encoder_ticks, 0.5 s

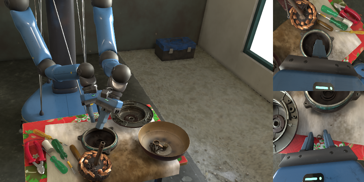R joints -34 28 88 -11 -83 -163, 620 103 19, 56 15 -82, 26 -97 0, 35. L joints -3 49 65 25 -89 138, 766 88 100, 37 -44 -82, -76 -64 0, 0. Torso joints 282. Camera 1623 -73 834, -79 28 -54, 28 96 8
1656,2368,3054,1919,1105,197,35,2015,2609,2785,2328,1039,3618,0,282

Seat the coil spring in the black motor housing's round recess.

1656,2369,3052,1920,1104,197,35,2015,2610,2783,2328,1040,3618,0,281
